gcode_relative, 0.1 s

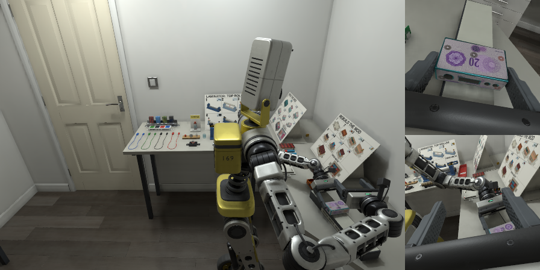R 364 -190 304, 1 99 -12, 100 -1 1, 79. L 422 -46 67, 17 -89 -41, -98 -18 -1, 90. Base. Camera -112 -899 868, -6 89 -45, 100 4 -4

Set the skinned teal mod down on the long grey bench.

T2 G91 G1 X0.0 Y0.0 Z0.0 A0.0 B0.0 C0.0 S50.0
